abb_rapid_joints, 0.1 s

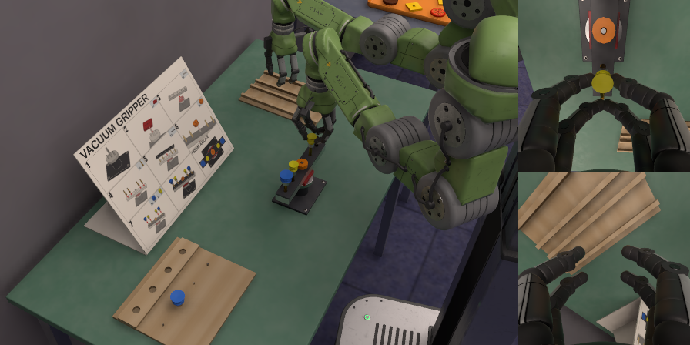R joints 25 4 68 25 139 121 -14, 526 -410 130, 0 0 -100, -61 79 0, 43, tips 18 -30 146, 18 29 146, -18 30 146, -18 -29 146. L joints -50 -4 73 34 47 -130 -96, 380 -161 152, 0 0 -100, 98 -22 0, 14, tips 19 14 145, 18 -17 146, -18 -4 146, -18 5 146. Torso joints 795. Base. Camera 227 949 1130, 18 -68 -71, -97 -26 0
T_ROB_R: MoveAbsJ [25.3,4.4,68.2,25.1,138.8,120.5,-14.3], vmax, fine, tool0;
T_ROB_R: g_MoveTo 43.0;
T_ROB_R: Set_thumb [18.4,-29.6,146.3];
T_ROB_R: Set_index [18.4,29.4,146.0];
T_ROB_R: Set_middle [-18.4,29.7,146.3];
T_ROB_R: Set_ring [-18.4,-29.4,146.2];
T_ROB_L: MoveAbsJ [-50.1,-3.5,73.0,33.9,46.9,-129.9,-95.7], vmax, fine, tool0;
T_ROB_L: g_MoveTo 14.5;
T_ROB_L: Set_thumb [18.8,13.7,145.5];
T_ROB_L: Set_index [18.4,-16.8,145.5];
T_ROB_L: Set_middle [-18.4,-4.0,145.8];
T_ROB_L: Set_ring [-18.4,5.2,145.7];
Set_torso [794.6];
Set_base [0.0,0.0,0.0];

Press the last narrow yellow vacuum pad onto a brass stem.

T_ROB_R: MoveAbsJ [25.3,4.5,68.2,25.0,138.7,120.5,-14.3], vmax, fine, tool0;
T_ROB_R: g_MoveTo 42.7;
T_ROB_R: Set_thumb [18.4,-29.7,146.3];
T_ROB_R: Set_index [18.4,29.5,146.0];
T_ROB_R: Set_middle [-18.4,29.4,146.2];
T_ROB_R: Set_ring [-18.4,-28.9,146.1];
T_ROB_L: MoveAbsJ [-50.1,-3.7,73.0,34.1,46.9,-129.7,-95.8], vmax, fine, tool0;
T_ROB_L: g_MoveTo 0.1;
T_ROB_L: Set_thumb [18.7,-13.7,130.2];
T_ROB_L: Set_index [18.4,22.3,122.0];
T_ROB_L: Set_middle [-18.4,33.9,116.3];
T_ROB_L: Set_ring [-18.4,-32.9,117.1];
Set_base [0.0,-0.1,0.0];
